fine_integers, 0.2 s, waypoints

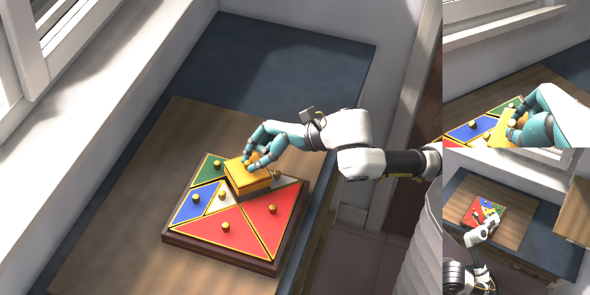R 418 -338 116, 72 17 -67, 23 -97 -1, 3, tips 15 34 124, 16 60 125, 7 45 63, -10 43 56, -22 41 51. Base. Camera 678 507 1084, -16 -67 -72, -97 23 0
41753,-33765,11630,-27643,-3129,-12300,314,1492,3433,12447,1563,5963,12520,689,4530,6254,-1000,4293,5601,-2162,4133,5095,0,0,0

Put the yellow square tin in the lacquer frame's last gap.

41562,-33743,10922,-27645,-3114,-12296,0,1616,4781,12043,1745,4782,12126,685,4530,6242,-1012,4320,5577,-2098,4054,5159,-26,-7,-1
